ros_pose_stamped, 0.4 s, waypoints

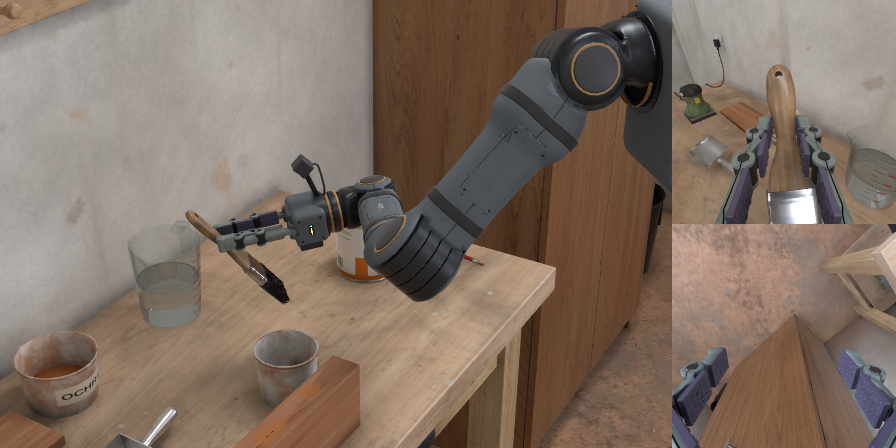R 640 -216 296, 0 0 -100, 0 100 0, 106. L 342 631 245, 0 99 -12, 100 0 -1, 24. Camera -1115 767 1062, 86 -18 -48, -21 -98 -2
right_pose: {position: {x: 0.6402, y: -0.2155, z: 0.2956}, orientation: {x: 0.000, y: -1.000, z: 0.000, w: 0.001}}
right_gripper: {position: 0.1059}
left_pose: {position: {x: 0.3419, y: 0.6306, z: 0.2454}, orientation: {x: -0.532, y: -0.528, z: -0.466, w: 0.470}}
left_gripper: {position: 0.0241}

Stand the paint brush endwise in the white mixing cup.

right_pose: {position: {x: 0.6402, y: -0.2155, z: 0.2958}, orientation: {x: 0.000, y: -1.000, z: 0.000, w: 0.001}}
right_gripper: {position: 0.1060}
left_pose: {position: {x: 0.2522, y: 0.6370, z: 0.2462}, orientation: {x: -0.421, y: -0.512, z: -0.471, w: 0.582}}
left_gripper: {position: 0.0000}
